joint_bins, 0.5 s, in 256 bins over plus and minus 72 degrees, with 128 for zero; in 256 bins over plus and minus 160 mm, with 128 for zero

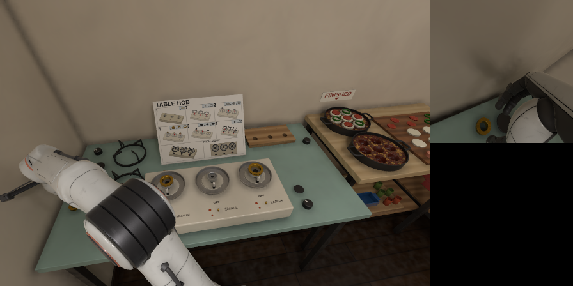R joints -44 23 89 -23 38 11, 571 482 92, -1 -1 -100, 85 53 -1, 55, tips 21 28 177, 33 105 178, 9 105 178, -14 57 93, -30 56 85. Torso joints 373. Base. Camera 11 35 762, 73 -15 -67, -20 -98 0

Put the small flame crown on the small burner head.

126 132 130 119 123 144 104 128 128 128 128 128 128 128 128 128 128 128 128 128 128 128 128 128 128 128
